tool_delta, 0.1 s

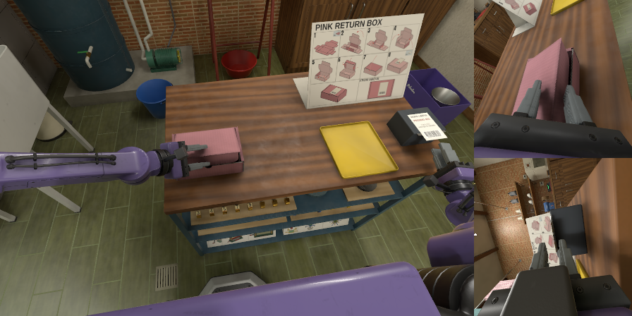R 650 594 413, 12 0 99, 0 100 0, 22. L -102 566 372, 67 55 50, 12 59 -80, 41. Base. Head -9 57. Camera 1490, 0 84 54, 100 0 0

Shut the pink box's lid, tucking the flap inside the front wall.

R499500509 L499500500496500495498 B500500500
